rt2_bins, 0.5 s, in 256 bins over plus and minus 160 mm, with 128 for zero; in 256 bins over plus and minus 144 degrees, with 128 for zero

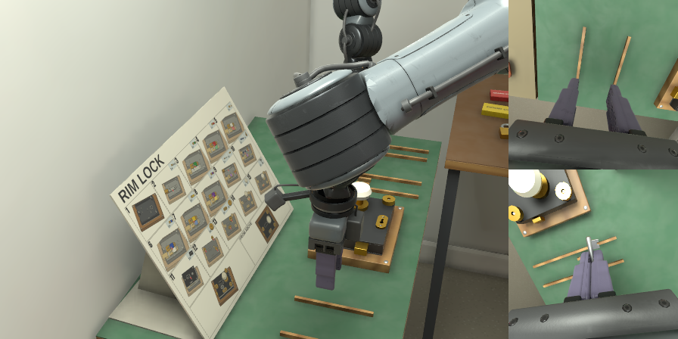R 344 -204 125, 2 22 -98, 98 -18 -2, 5. L 283 250 130, 0 0 -100, 0 -100 0, 40. Base. Camera 124 1078 826, 27 -81 -52, -95 -31 -2

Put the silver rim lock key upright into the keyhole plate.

0 100 164 143 129 146 81 255 128 128 128 128 128 128 147 128 128 128
